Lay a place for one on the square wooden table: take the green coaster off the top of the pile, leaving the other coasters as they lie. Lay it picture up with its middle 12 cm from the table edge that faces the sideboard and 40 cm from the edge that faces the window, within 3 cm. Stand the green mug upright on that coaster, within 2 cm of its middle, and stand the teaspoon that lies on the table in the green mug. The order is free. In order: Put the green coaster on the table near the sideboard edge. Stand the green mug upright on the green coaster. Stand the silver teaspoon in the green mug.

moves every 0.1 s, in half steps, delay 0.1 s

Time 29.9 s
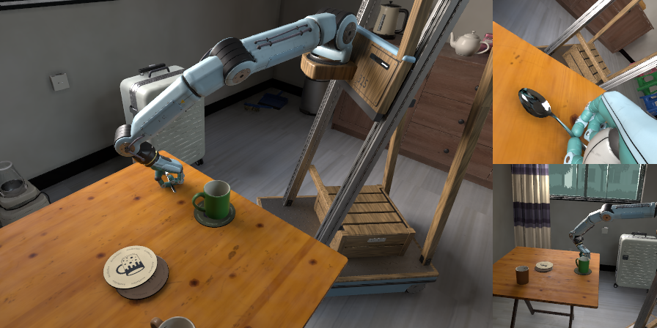C535 R445680462508599487587500550000t517537604i519554606m506544572r490540564l479539558e492573471

R502484502t502511495i502489494m500500497r500500497l501501497
R502474500t501508497i501492496m500500497
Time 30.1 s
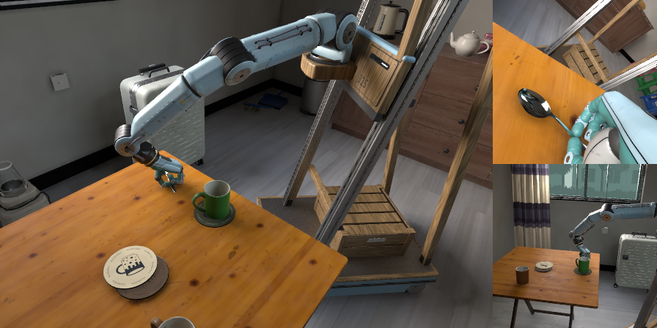C535 R445680462508599487587500550000t517537605i519553607m506544570r490540562l479539556e492572471

R500466500t501504498i501495497m500500497r500501497l500500498
R502456500t501501500i501498499l500501499
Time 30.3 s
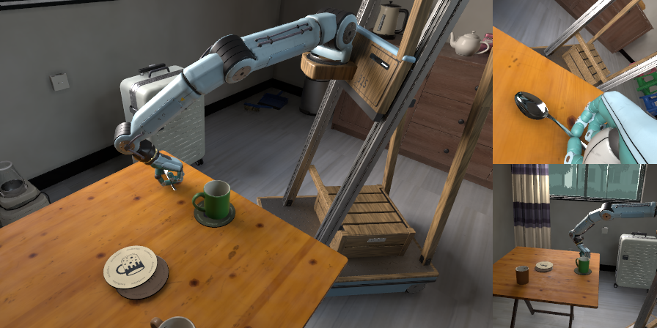C535 R445678462508599487587500550000t517537605i519553607m506544568r490540561l479540555e492571471

R502446500
R502440500i500498499r500501500
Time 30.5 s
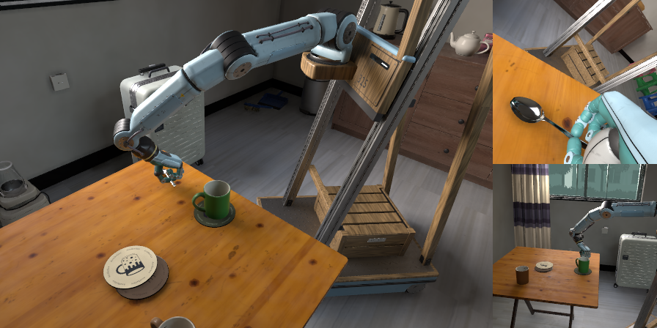C535 R445674462508599487587500550000t518537605i519553607m506544567r490541559l479540554e493568470

R500440502t500503499i500497499m500500501r500501501l500500501
R500456502
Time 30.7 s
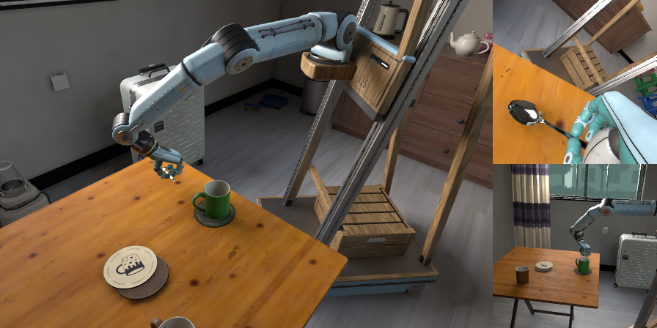C535 R445669462508599487587500550000t518537606i519552607m506544567r490541559l479541554e493563469

hold
R502490500t501504499
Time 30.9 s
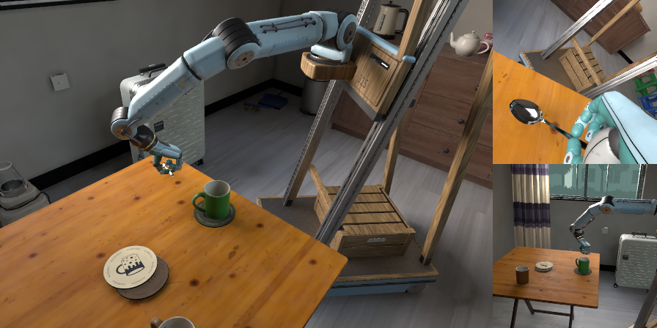C535 R445666462508599487587500550000t517537606i519552607m507544567r490542560l478540555e494560468

hold
hold
